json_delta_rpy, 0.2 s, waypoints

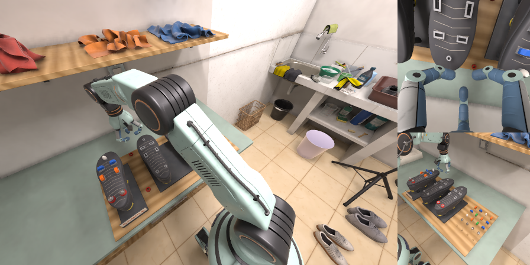R 581 174 210, -2 -4 -100, 33 94 -4, 34, tips 0 -25 133, 22 13 132, -21 12 132. Base. Camera 35 163 714, 53 -40 -75, -60 -80 0

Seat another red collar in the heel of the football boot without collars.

{"arm": {"position": {"x": 35.1, "y": 34.2, "z": -26.0}, "rotation": {"roll": 0.4, "pitch": -0.5, "yaw": -0.5}, "thumb": {"thumb_x": 0.0, "thumb_y": 0.6, "thumb_z": -1.0}, "index": {"index_x": 0.5, "index_y": 0.3, "index_z": 0.0}, "middle": {"middle_x": 0.7, "middle_y": -0.2, "middle_z": -0.4}}, "base": {"forward": 0.4, "left": 0.3, "turn_left": 0.0}}
